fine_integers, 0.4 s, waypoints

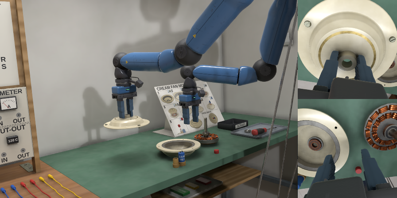R 467 -91 134, -1 0 -100, -33 -94 1, 48. L 654 150 200, 0 0 -100, -33 -95 0, 32. Base. Camera -133 1207 438, 53 -84 -14, -85 -53 -6
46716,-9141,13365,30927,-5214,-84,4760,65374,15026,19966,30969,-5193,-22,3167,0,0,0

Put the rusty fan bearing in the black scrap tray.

49229,-110,9030,30998,-5218,-56,4760,65324,14994,20156,30965,-5192,15,12,0,-2,0
